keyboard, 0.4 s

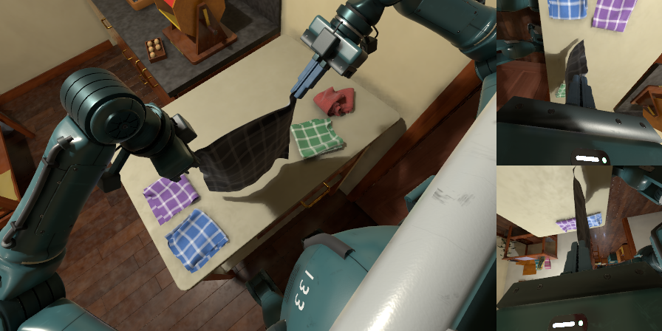R 70 370 344, -59 74 -32, 56 8 -83, 2. L -142 380 202, 12 97 20, -55 -10 83, 2. Base. Camera 1505, -8 90 43, 100 9 0

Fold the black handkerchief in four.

R> d3 f5 s1 k2 q1 j1 x2 L> f4 s3 k2 q1 j1 x2
